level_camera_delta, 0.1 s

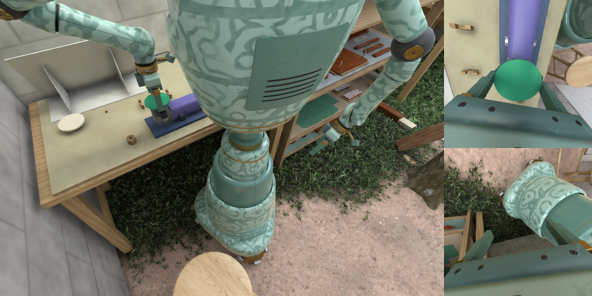R 409 764 632, -46 89 -4, -56 -32 -76, 110. L -243 513 654, 0 100 0, 42 0 -91, 89. Base. Camera 1408, -1 77 64, 100 1 0

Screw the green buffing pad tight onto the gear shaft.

R500500500 L499501499501500501514 B500500500
